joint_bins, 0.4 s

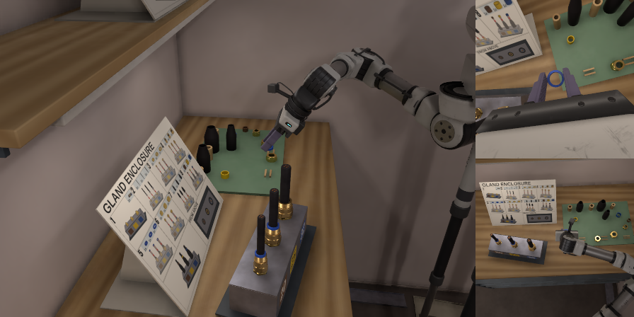R joints 47 103 -75 122 -105 86 75, 739 114 178, 58 2 -82, 3 -100 -1, 32. Torso joints 627. Base. Camera 563 1127 708, 22 -84 -49, -97 -24 -1

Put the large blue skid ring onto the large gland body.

94 146 141 118 147 142 140 0 128 128 128 128
